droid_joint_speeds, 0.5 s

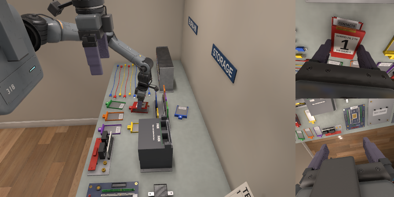R joints 168 13 -135 114 -39 60 -172, 382 -89 600, 0 0 -100, 0 -100 0, 94. L joints 68 48 -107 64 -64 2 -81, 443 448 52, -18 3 -98, -17 -99 0, 69. Torso joints 684. Base. Camera 511 -560 806, -1 82 -58, 100 -1 -4

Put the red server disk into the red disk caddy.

[0.00, 0.00, 0.00, 0.00, 0.00, 0.00, 0.00, 0.00, -0.03, -0.12, -0.04, -0.20, -0.01, 0.09, -0.06, 0.38, 0.000, 0.000, 0.000, 0.000]
